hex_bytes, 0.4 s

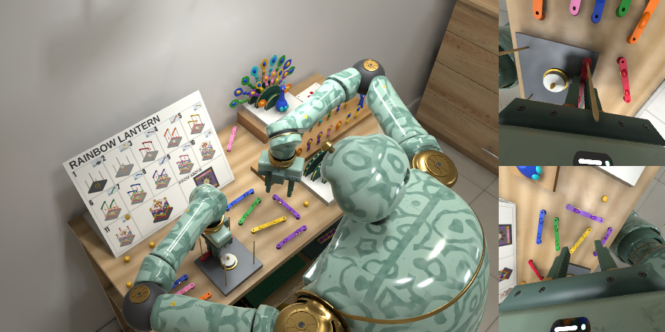R 81 1033 807, 0 100 0, 97 0 -25, 47. L -94 1129 680, 1 100 -1, -67 1 75, 11. Base. Camera 1166, 0 76 65, 100 0 0

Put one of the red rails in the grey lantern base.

8008008008008008009268027FD83F7F8806801CD1800800800
